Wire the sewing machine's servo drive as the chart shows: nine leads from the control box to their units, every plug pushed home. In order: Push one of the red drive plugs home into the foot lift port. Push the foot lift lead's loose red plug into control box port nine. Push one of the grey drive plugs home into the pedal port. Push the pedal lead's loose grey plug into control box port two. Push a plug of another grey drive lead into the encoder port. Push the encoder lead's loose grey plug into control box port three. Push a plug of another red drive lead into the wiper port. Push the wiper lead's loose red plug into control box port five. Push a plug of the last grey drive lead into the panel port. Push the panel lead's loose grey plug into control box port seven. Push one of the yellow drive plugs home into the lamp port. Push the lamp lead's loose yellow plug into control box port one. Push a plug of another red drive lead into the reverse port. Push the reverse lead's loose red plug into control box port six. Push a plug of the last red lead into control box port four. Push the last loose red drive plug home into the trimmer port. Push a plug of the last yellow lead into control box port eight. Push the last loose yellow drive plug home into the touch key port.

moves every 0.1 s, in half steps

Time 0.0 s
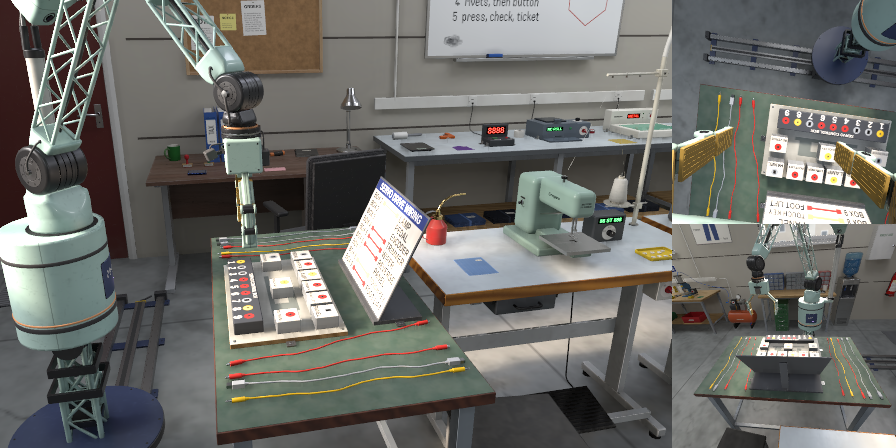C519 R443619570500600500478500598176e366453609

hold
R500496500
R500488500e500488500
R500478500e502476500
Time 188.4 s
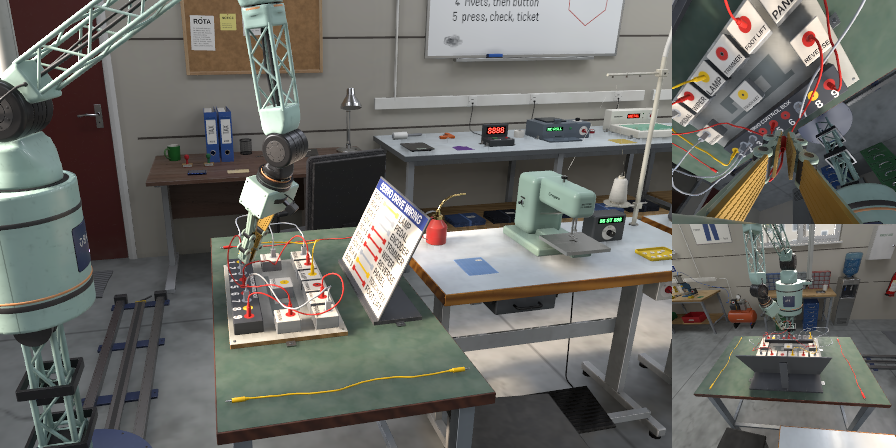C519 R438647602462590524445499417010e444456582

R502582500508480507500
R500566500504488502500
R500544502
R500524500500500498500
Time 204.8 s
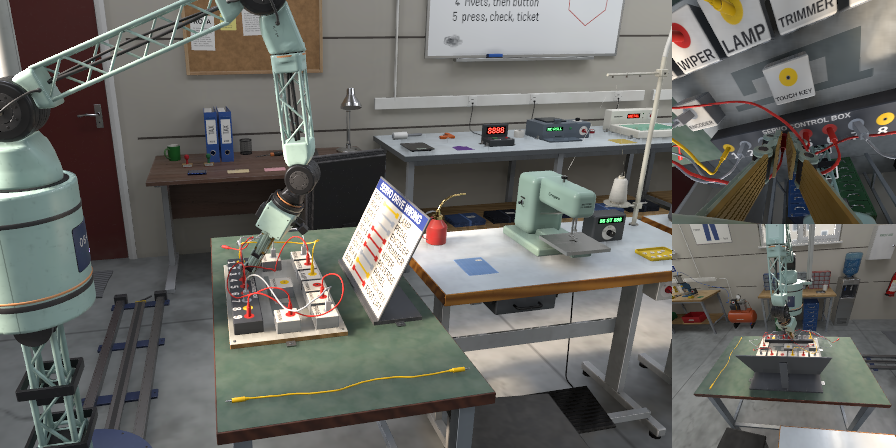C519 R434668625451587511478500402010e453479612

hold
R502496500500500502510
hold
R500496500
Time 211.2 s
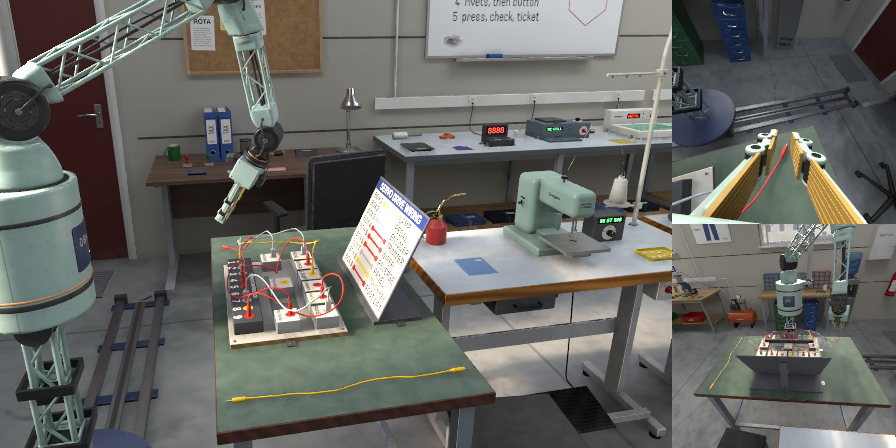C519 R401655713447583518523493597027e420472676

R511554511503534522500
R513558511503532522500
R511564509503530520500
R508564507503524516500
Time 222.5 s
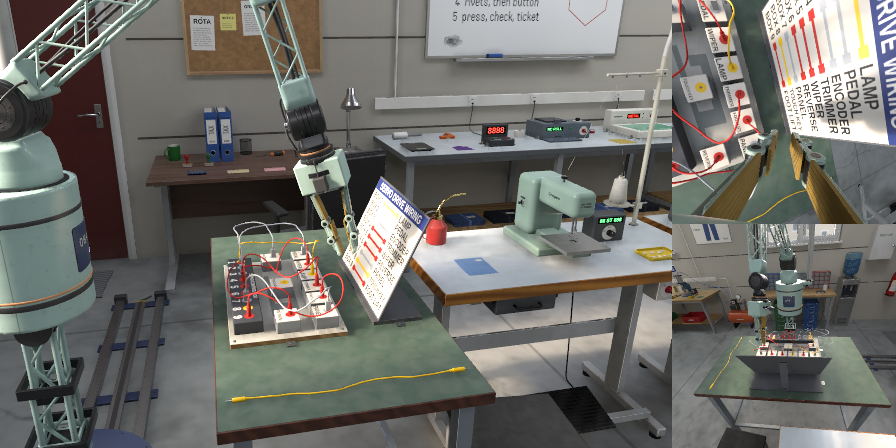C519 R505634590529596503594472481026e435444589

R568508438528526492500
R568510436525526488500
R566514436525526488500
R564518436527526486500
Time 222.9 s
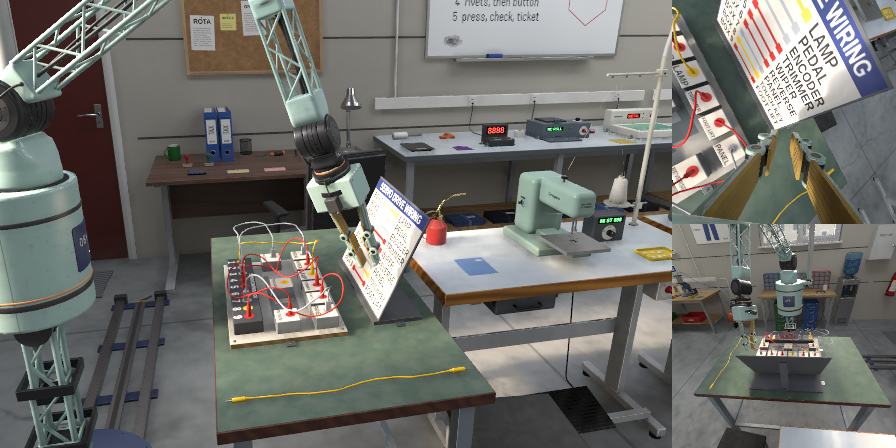C519 R518638576536592515586473457026e440451571

R560522436527526486500
R554526437525526484500
R554528437525526482500
R552532437525528482500
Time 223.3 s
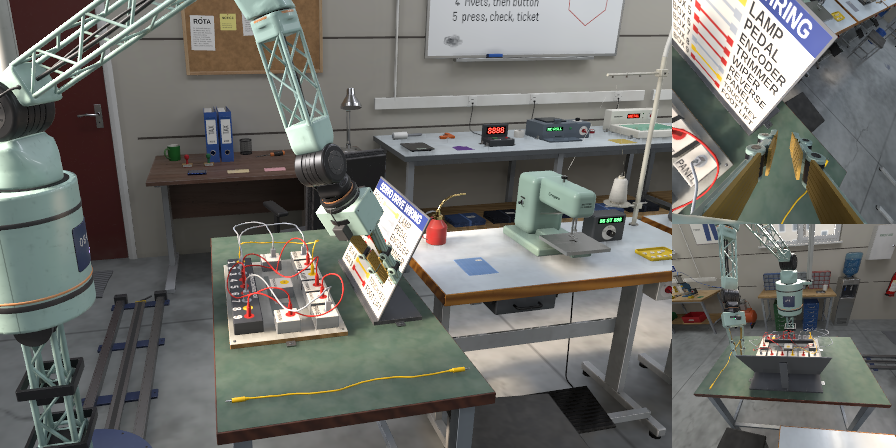C519 R530643563549584523573475436026e444462555

R550534437525528482500
R548536439523526483500
R550540437523526483500
R548542439523528483500
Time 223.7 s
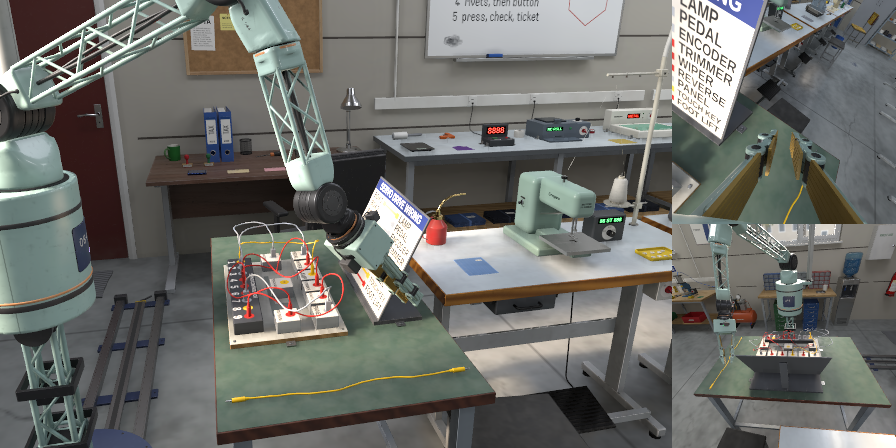C519 R541651549562574527557481420026e448476541

R550544441523528481500
R550548441523528481500
R551552443523528481500
R551556445523528481500
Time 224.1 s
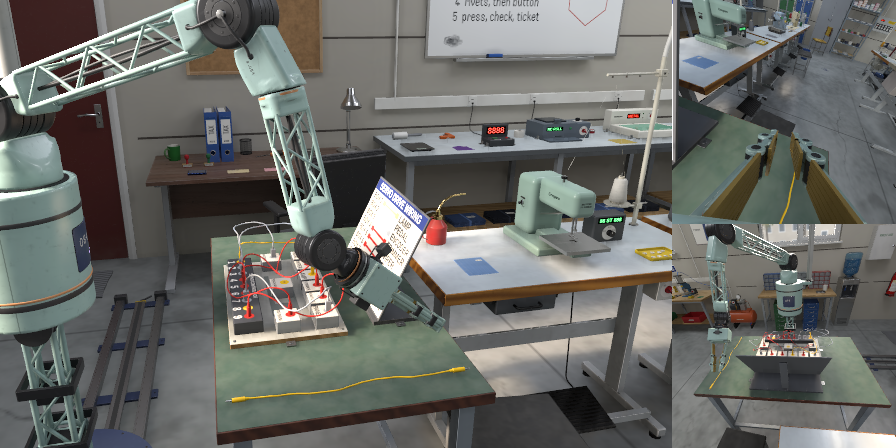C519 R551659537574563525540490409026e452495530

R551560451521528481500
R548564461517524485500
R538560474511520487500
R523544489505512492500
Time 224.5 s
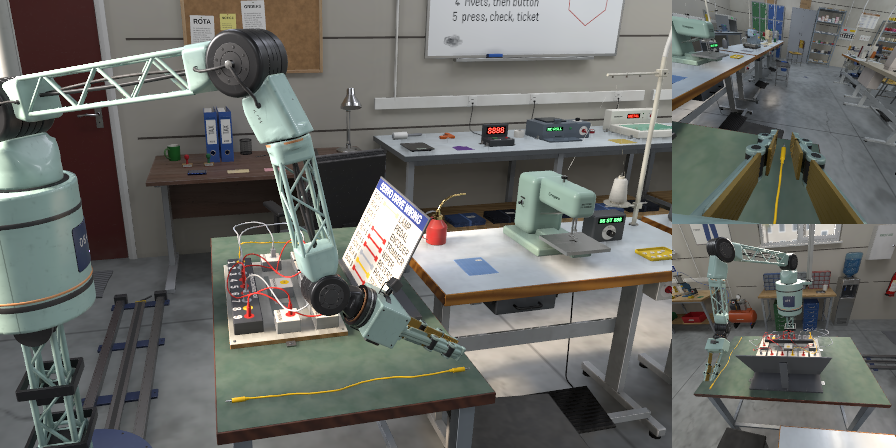C519 R562673527584551520523500403026e456516524

R510528501502506496500
R500518506
R500512504
R502506502500502500500
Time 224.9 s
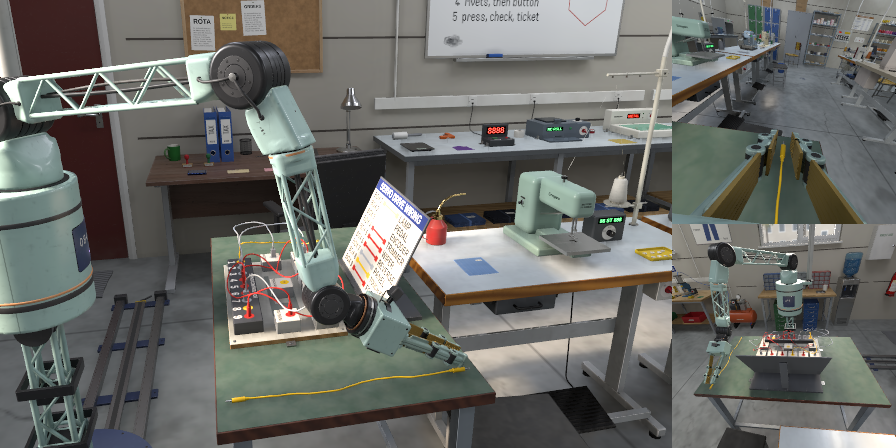C519 R563676527584550519522500402026e457521525

R500502502
hold
hold
hold
R500510500500500500493
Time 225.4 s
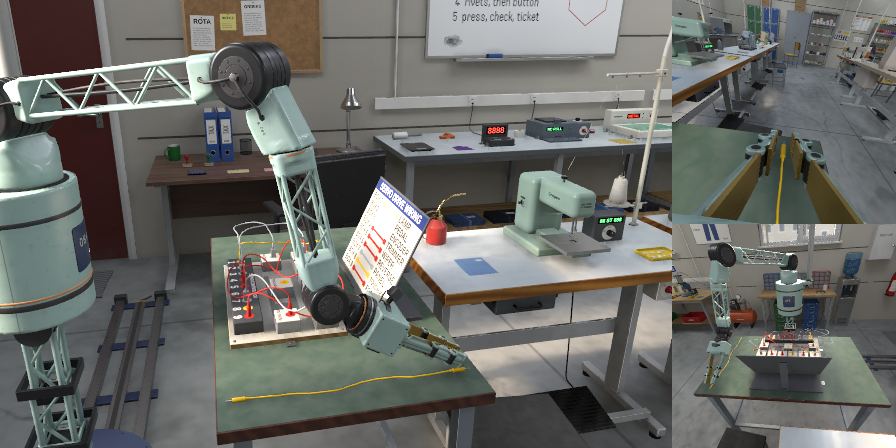C519 R563676527585550518521500402026e457522525

R500518498
R500528498
R500528498
R500522500
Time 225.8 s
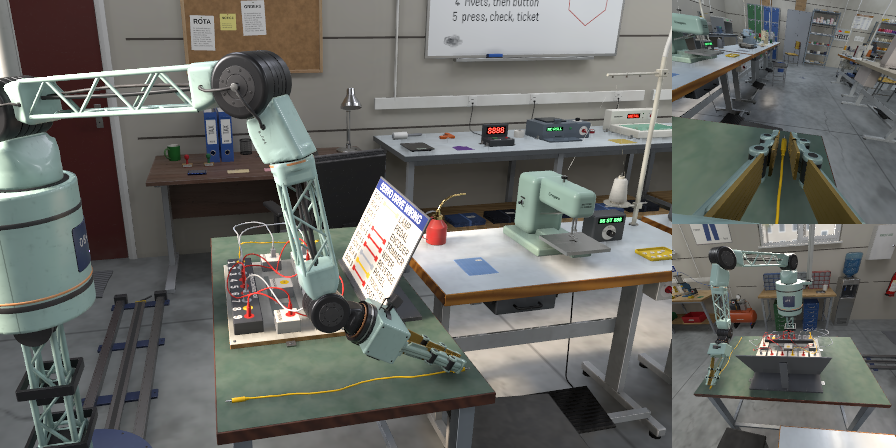C519 R563681527584550519521500402019e458527525

R500510500
hold
hold
hold
R500502500500500502490
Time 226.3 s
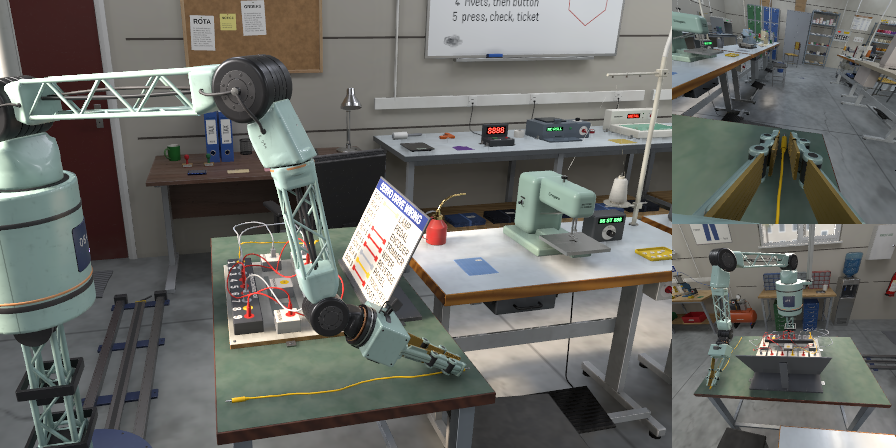C519 R563682527585550518521500402019e458528525

R500502500500500500490
R500502500500500500490
R500502500500500500484
hold
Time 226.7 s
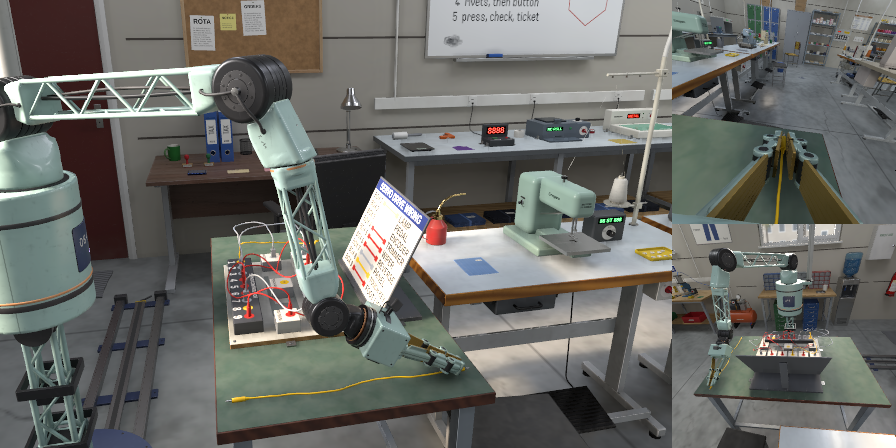C519 R563682527585550518521500402009e458528525

hold
hold
hold
R500496500
R496484502500498502500
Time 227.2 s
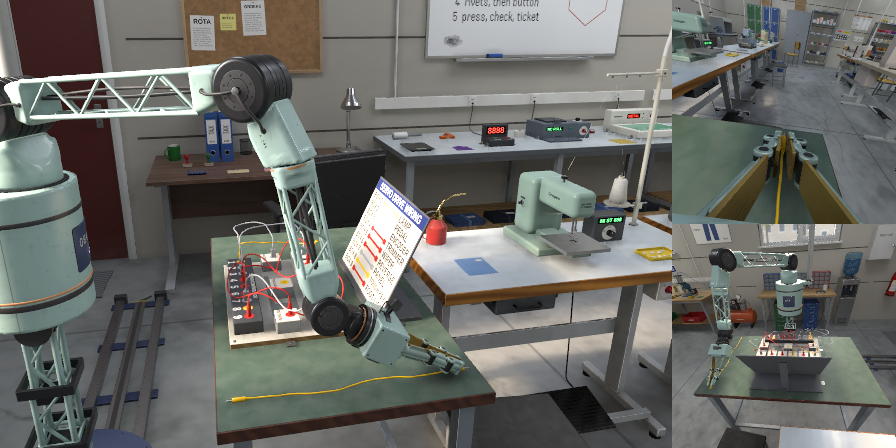C519 R563682527585550518521500402009e458528525

R487456509496498504500
R475432516495496510500
R456420527491494517500
R440420532487490521500
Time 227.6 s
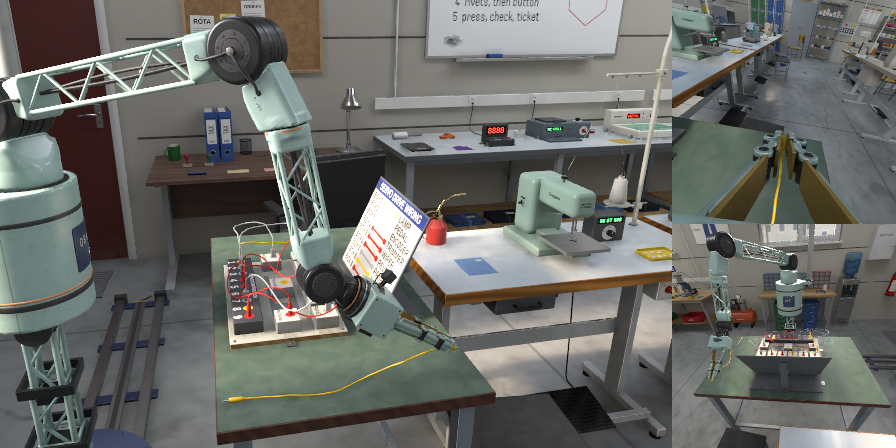C519 R556668531580557518524496403009e456510528

R426424537487488525500
R420430537488488527500
R414436535486488527500
R410440536486488525500
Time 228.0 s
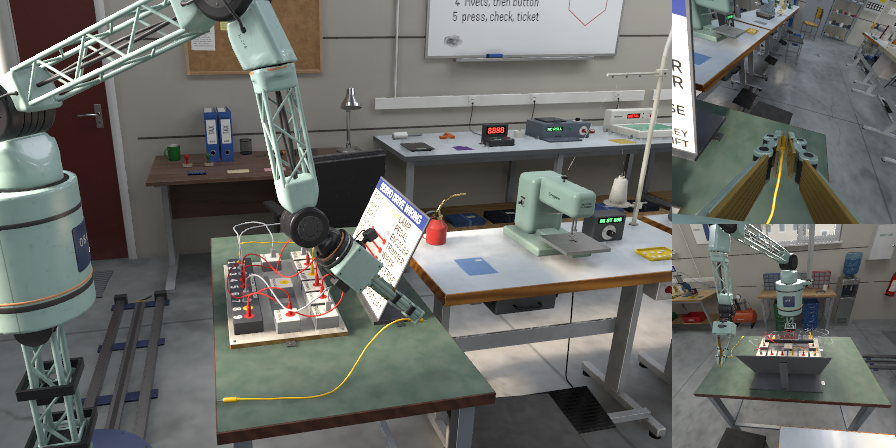C519 R538653538569570516532490406009e450483535

R408444536486488527500
R406448538486488529500
R404450540486490529500
R404450538486490529500
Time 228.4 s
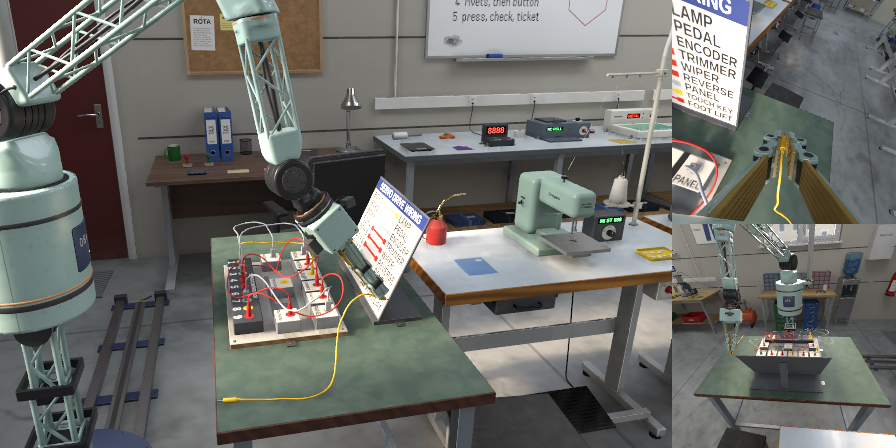C519 R518642546555583512540486410009e441461544

R402454540486490529500
R400458540486490529500
R398464542484490529500
R396470542484490531500
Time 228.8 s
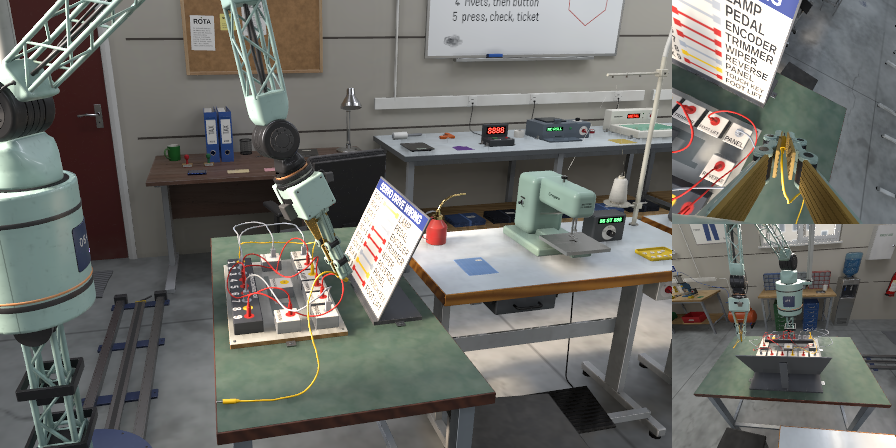C519 R497633554539592505549484415009e432444555

R395474545484490531500
R393478545484490531500
R389484547482490531500
R387492549482490531500
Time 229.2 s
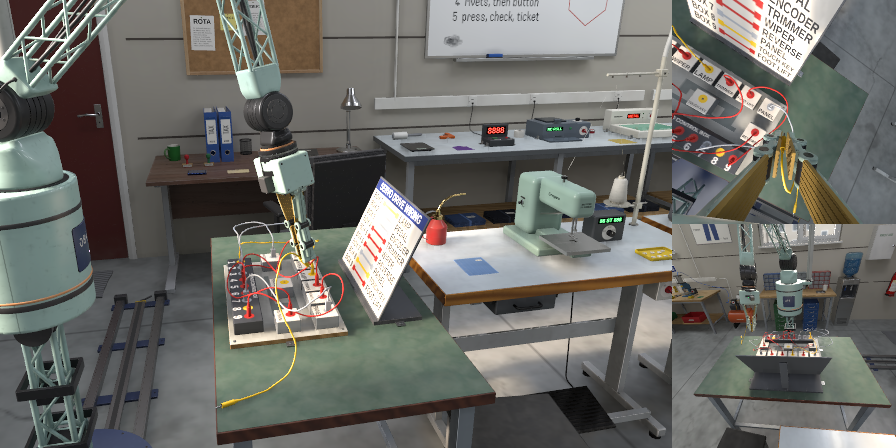C519 R476626563520598496559485420009e424432568

R387500549482488531500
R385506547482488533500
R389508547480488535500
R393516545480488537500
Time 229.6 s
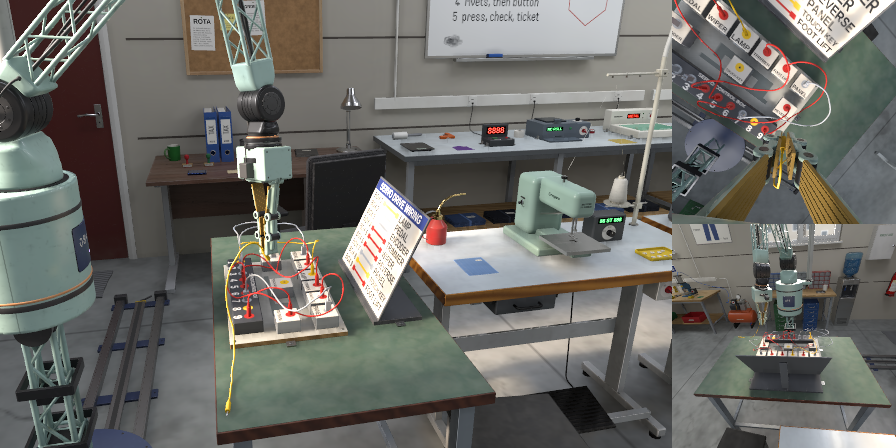C519 R453627573500599484568488428009e422429584

R408526540478488537500
R424540533478488535500
R447562525480490533500
R469584518482490531500
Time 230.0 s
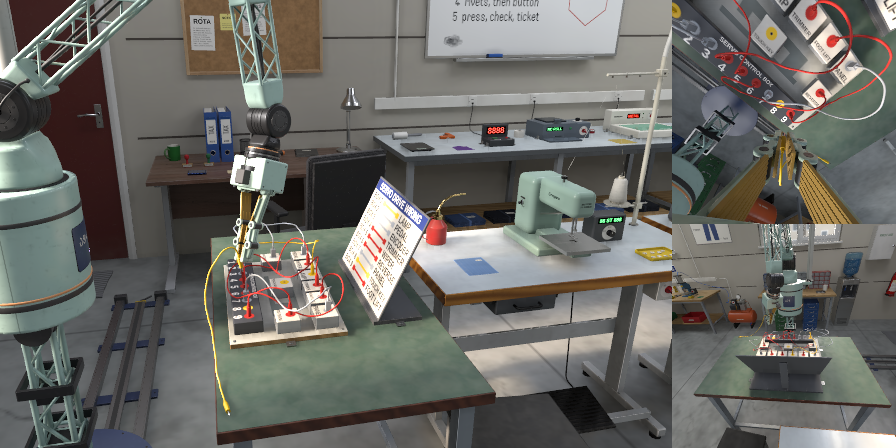C519 R439637579479592468576495435009e431441601

R487598509484492525500
R496600504489492517500
R500576500494494506500
R502548500498496500500
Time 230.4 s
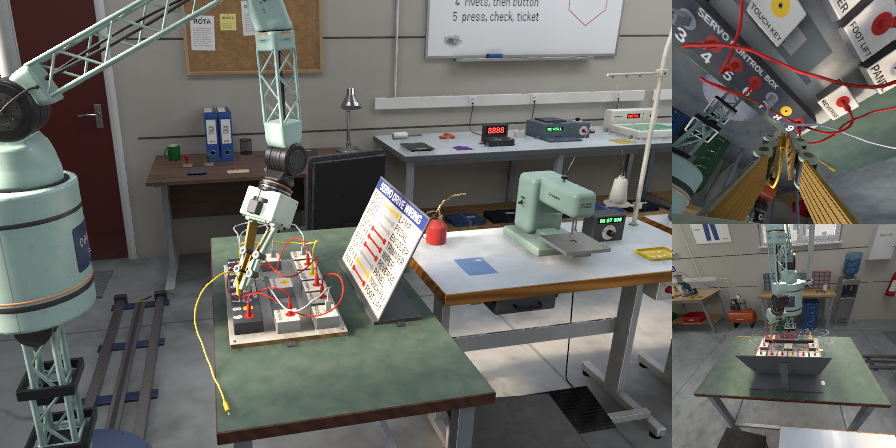C519 R438656580468586460579500439009e447465610

R500526502
R500522500502500498500
R502522502
R504520506
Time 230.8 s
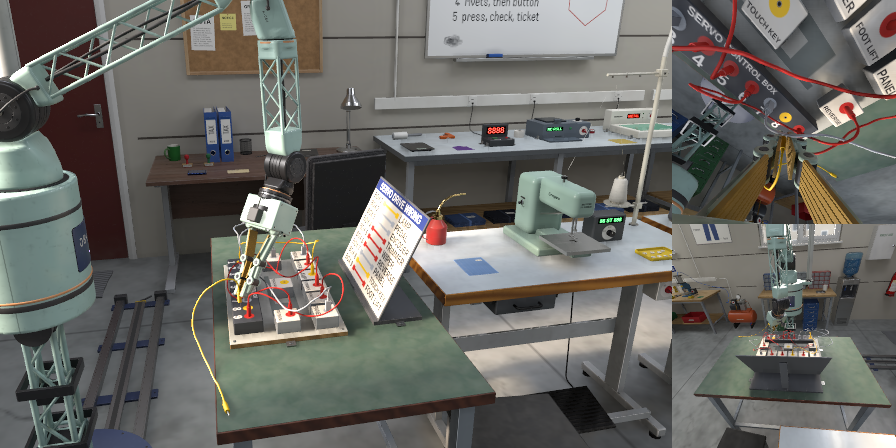C519 R438661580469586460579500439009e449470611

R509514515
R513506521
R516502525
R518502525
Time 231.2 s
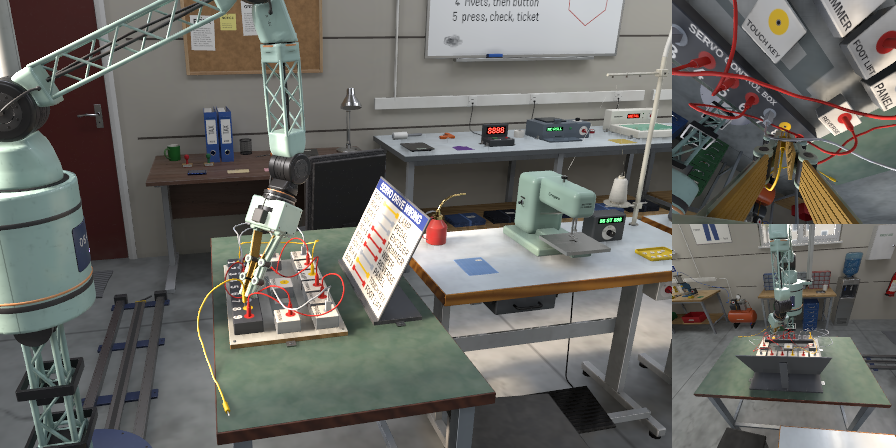C519 R441662585469586460579500439009e450472614

R511500517
hold
hold
hold
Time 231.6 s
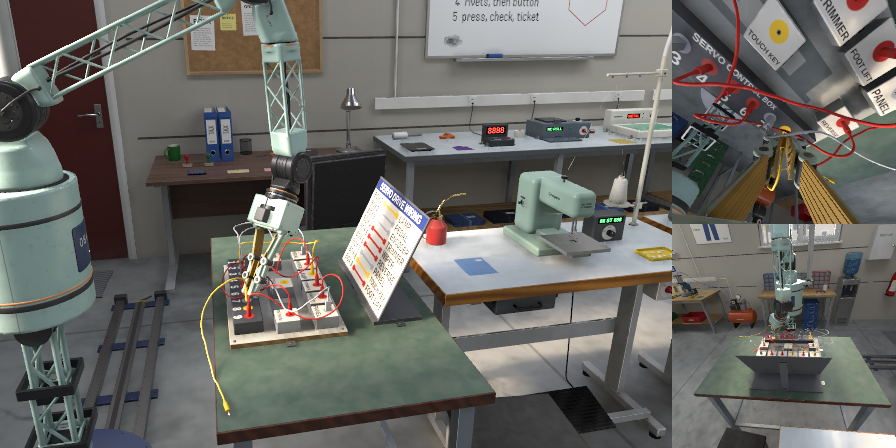C519 R442662586470587460579500439009e449473616

hold
hold
hold
R500506500502500500500
R502512500
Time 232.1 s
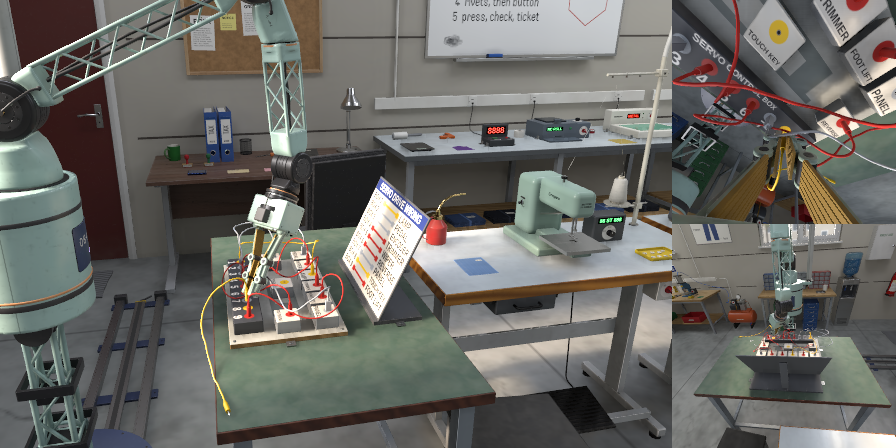C519 R442663586469587461579500439009e450473616

R502512500502500498500
R500510500
R498508500
R500508500
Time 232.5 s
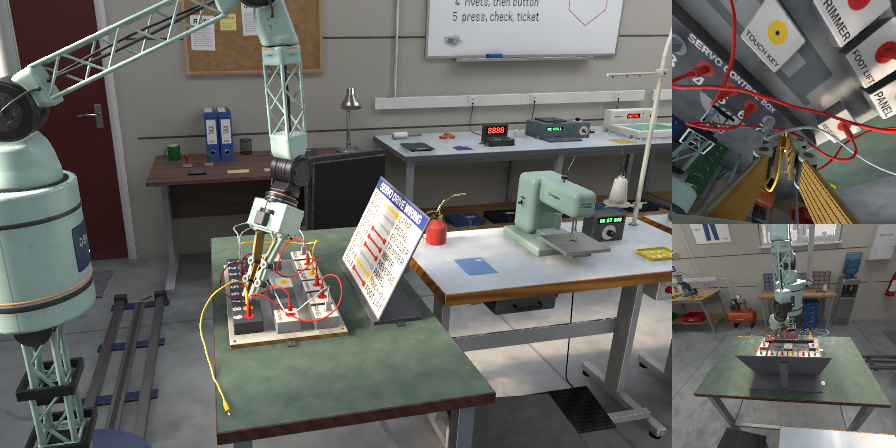C519 R442665586470587461579500439009e450474615

hold
R500504500
hold
hold
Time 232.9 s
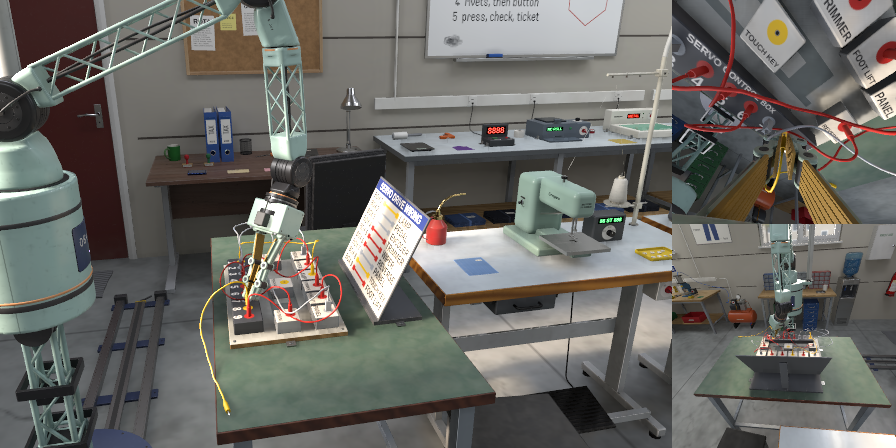C519 R442665586470587461579500439009e451475615

R500508500
R500514500
R500516500
R500516500
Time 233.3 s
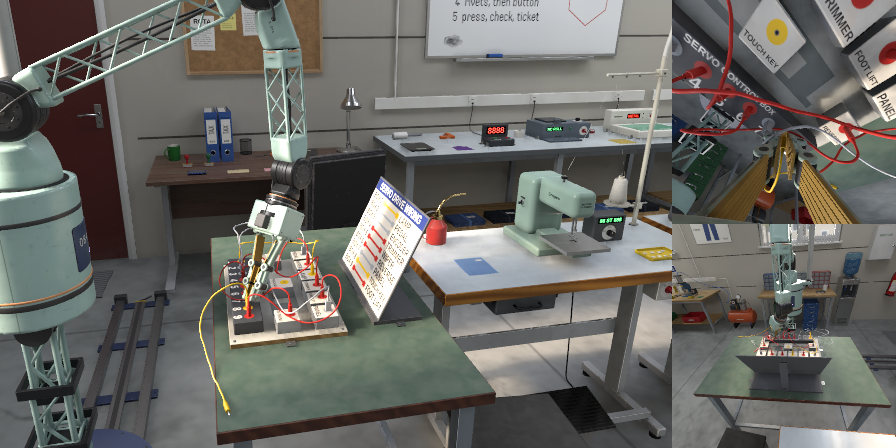C519 R442666586470587461579500439009e451476616

R500520500
R500522500
R500518500
R500514500504500498500
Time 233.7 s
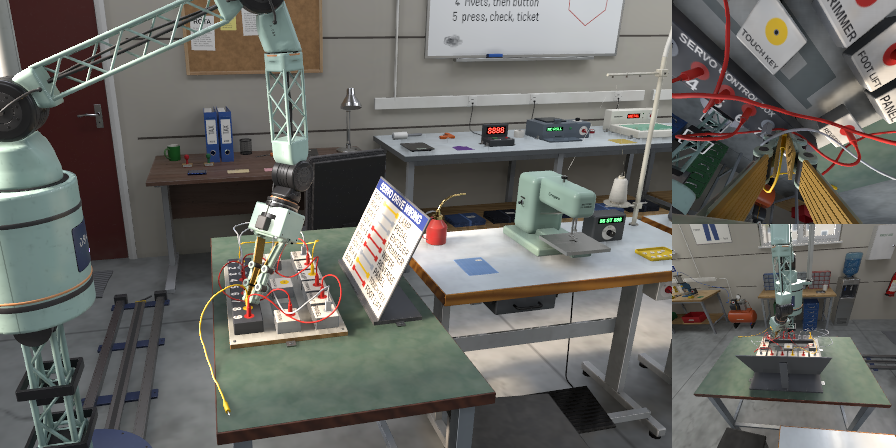C519 R442668586469586460579500439009e452478616

R500506500
R500498500
R500496500
hold
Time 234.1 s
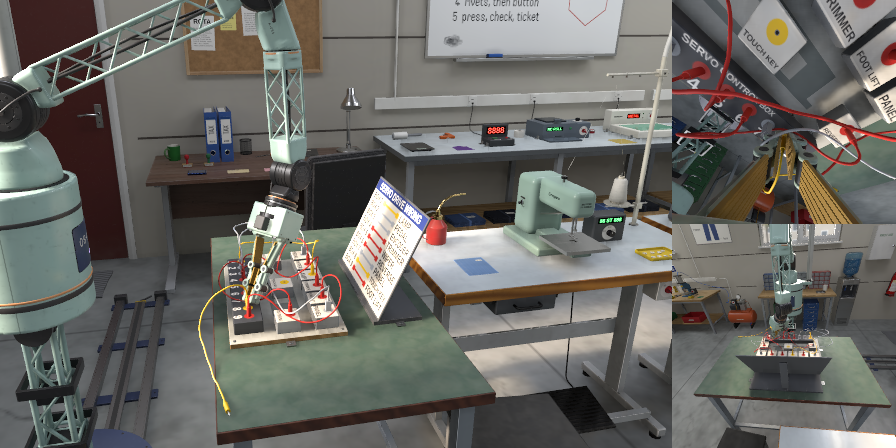C519 R442668586471588462579500439009e452477615

hold
R500498500498500502510
hold
hold
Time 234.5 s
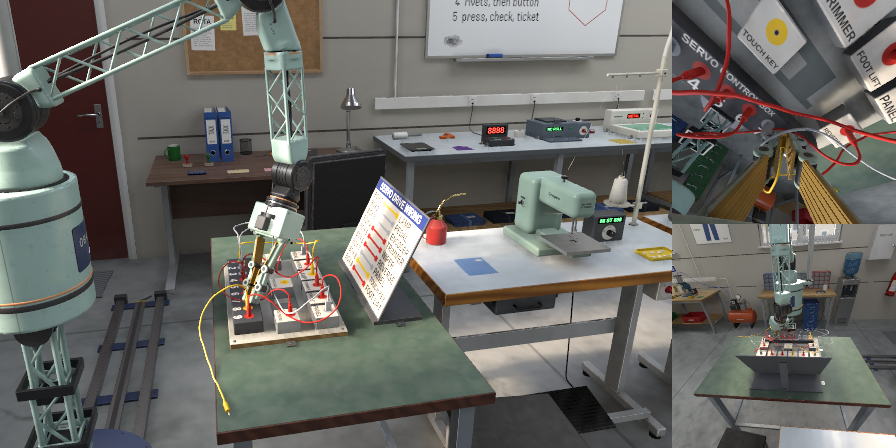C519 R442668586470587462579501439009e452477615

hold
hold
hold
R502494504
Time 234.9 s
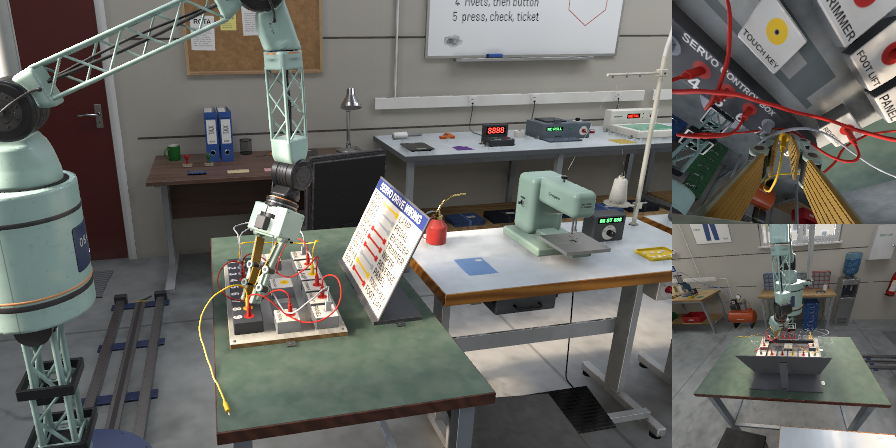C519 R442667586470587461579501439019e452477615

R504486508
R511466515
R522440527
R528420534504494498508
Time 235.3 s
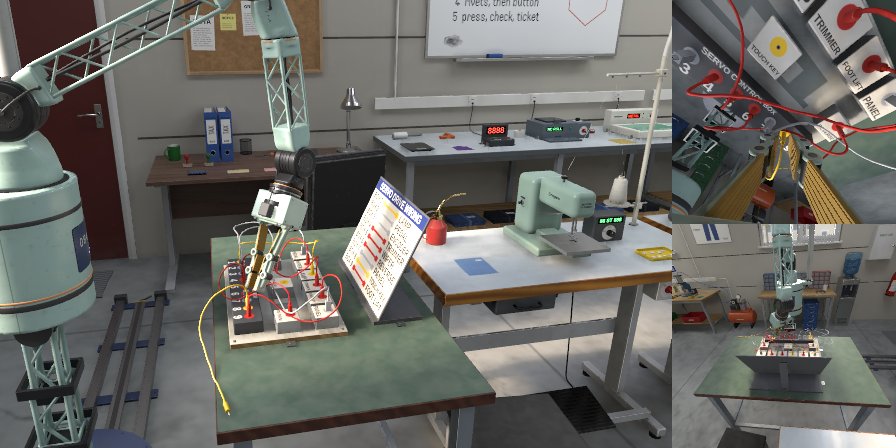C519 R446658591471587461580500440019e448470617

R526414536508482496500
R520424533510472495500
R516440525510468495500
R511456513512466495500
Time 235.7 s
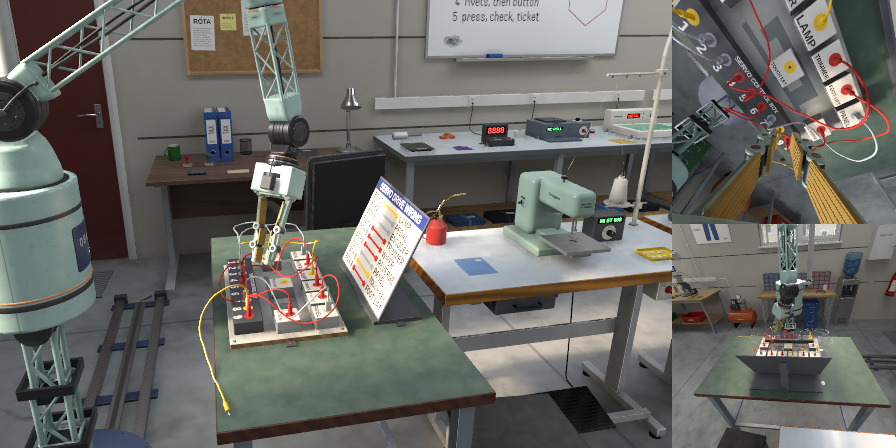C519 R449644597481591463589500455027e437453620

R506464506512464497500
R502474502510472497500
R500490502504486500500
hold
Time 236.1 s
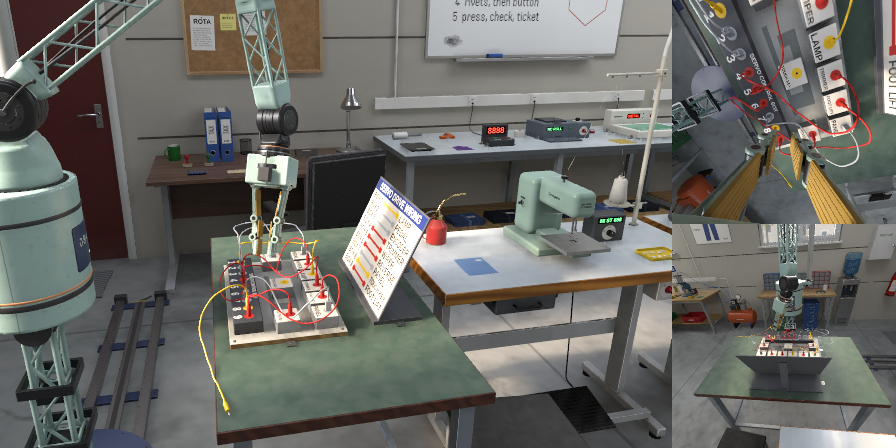C519 R450638597490593466596501474027e431445618

hold
hold
R498492494506486498500
R498484492510470497500
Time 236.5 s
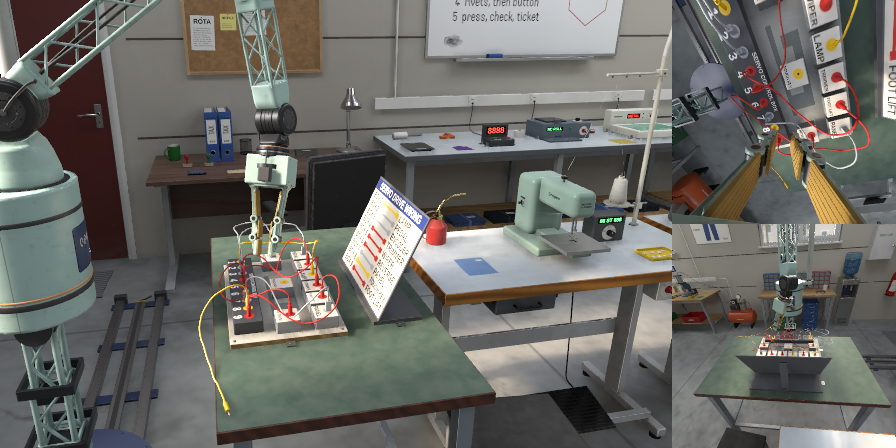C519 R450638597491594466597501477027e430444618

R493482486512464499500
R491488485512464499500
R489494481512464501500
R487496477512464501500
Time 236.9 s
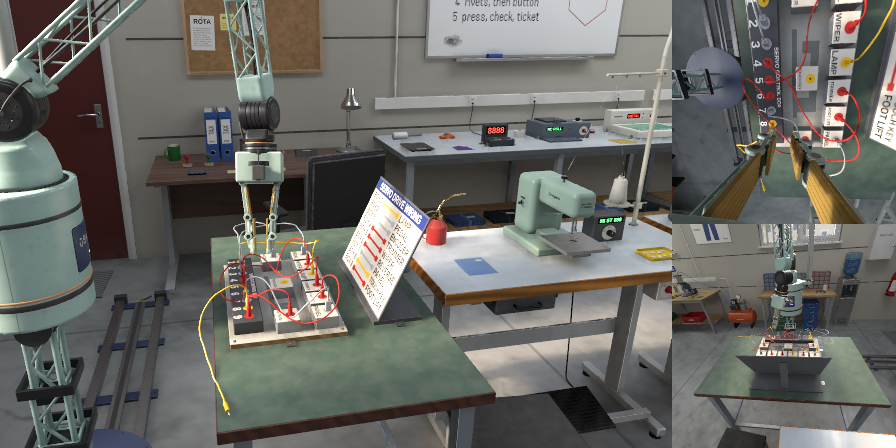C519 R448635594500596474600501505027e427438611

R489498477510464503500
R486500475510464503500
R482500473508464504500
R484500471508462504500
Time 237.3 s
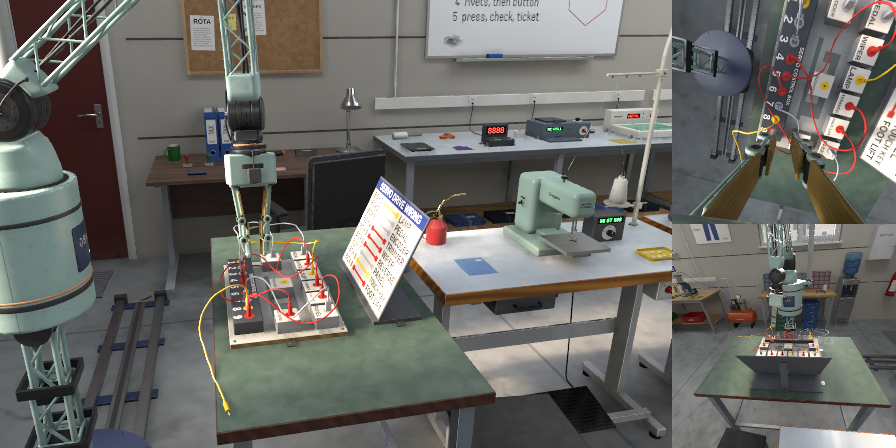C519 R445635588505598483593502536027e426435602

R486502471506464504500
R488500469506466504500
R488500469506468504500
R488500469506470504500
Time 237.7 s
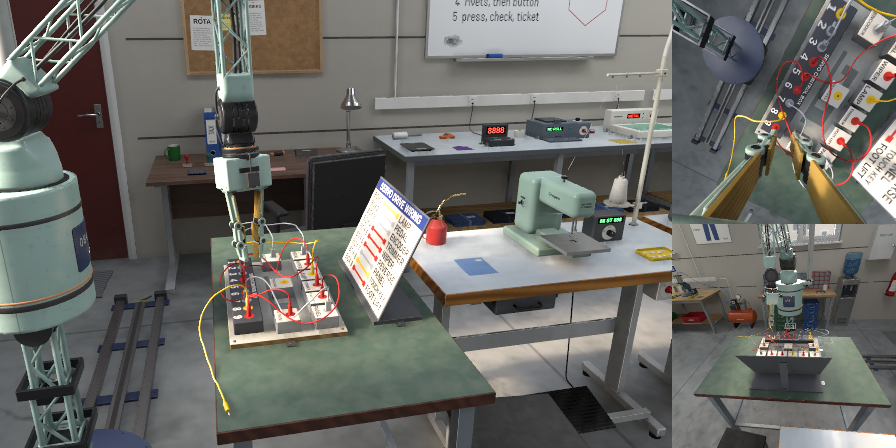C519 R442635581506599489581502559027e426433591

R488502471508474504500
R488502475508480504500
R489502477508484504500
R491502479506488504500
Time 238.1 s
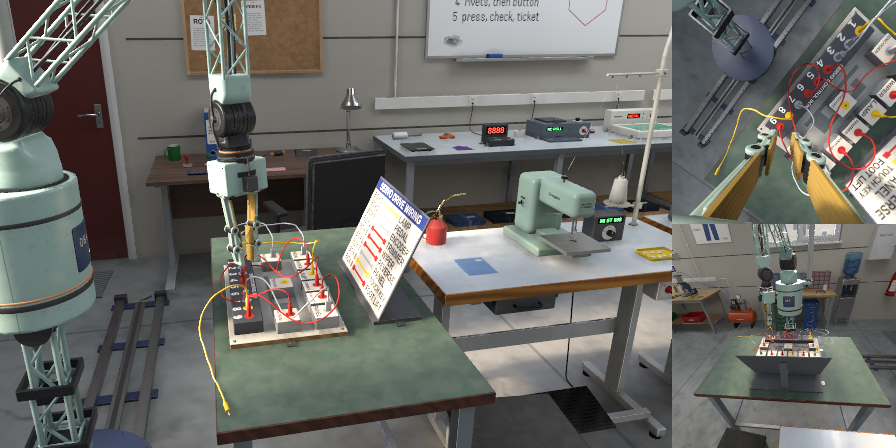C519 R440635576504600496571500570027e425433581

R491502481506488504500
R486502473506482506500
R480502461509474509500
R479504455509472511500
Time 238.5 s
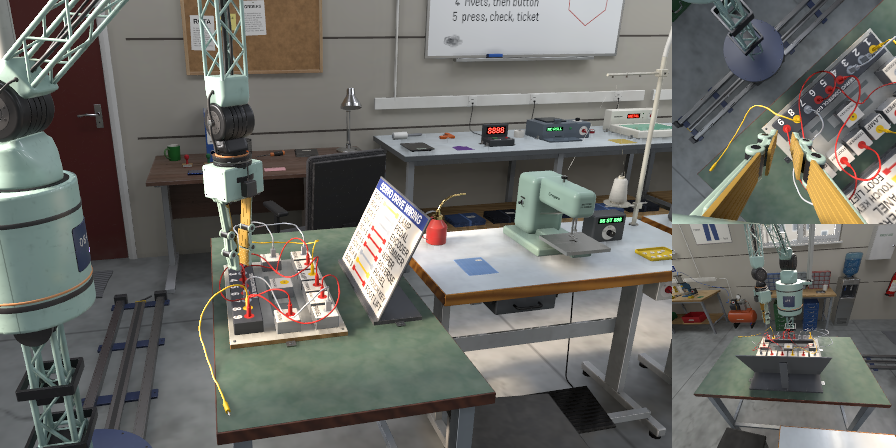C519 R438635570500600501562499579027e425433571

R484506461505474512500
R486504469501476512500
R484506469497474510500
R486506461495470508500
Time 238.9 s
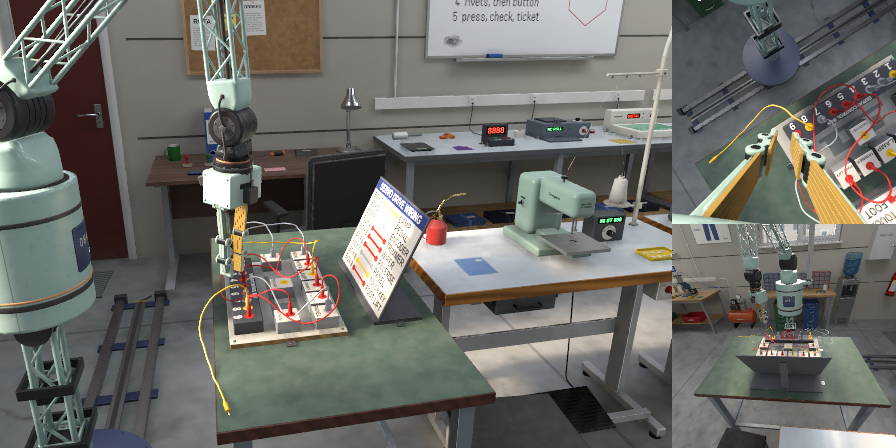C519 R434636562492600502543502590027e425434563

R488504463495466508500
R490504463493464510500
R491506458493464510500
R494506460491464509500
